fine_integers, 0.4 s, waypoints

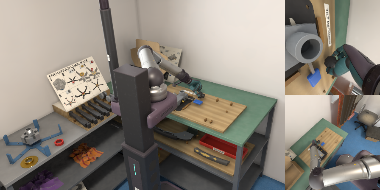R 651 54 842, -1 -70 -71, 93 25 -26, 28, tips 16 16 124, 15 75 125, 6 44 63, -10 41 57, -22 40 52. Base. Camera -884 -801 1853, 63 60 -49, 64 -76 -9
65118,5439,84205,14669,21183,-8761,2815,1551,1636,12422,1545,7468,12524,641,4434,6317,-1007,4120,5697,-2152,4043,5177,0,0,0

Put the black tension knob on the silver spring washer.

65571,5063,85200,16521,23337,-6164,1326,1713,4110,11855,1799,5111,11940,644,4472,6278,-982,4285,5576,-2150,4140,5081,-14,7,-1
